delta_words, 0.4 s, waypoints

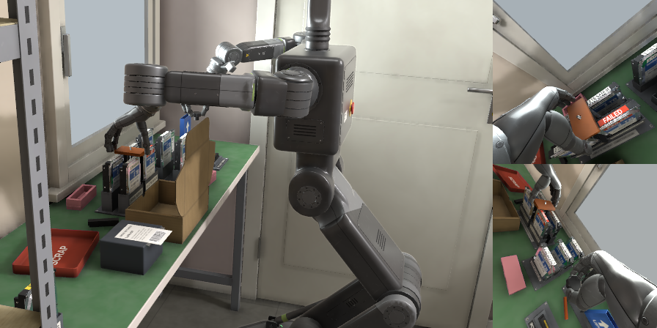R -139 484 1876, 0 100 0, -96 0 -30, 25, tips 15 28 123, 21 68 125, 3 69 125, -13 64 122, -27 66 110. L -312 528 1590, 0 100 0, 97 0 -23, 91, tips 15 6 124, 21 -100 125, 4 -100 125, -12 -101 122, -28 -101 104. Base. Camera 1452, 2 33 94, 100 -5 0

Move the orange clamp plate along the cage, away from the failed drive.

R right 0 close 15t502517495i500488497m500493498r500500500l500500500 L right 1 down 2 tipaway 0 open 1t500500500m500500500r500499500l500500500 B500500500
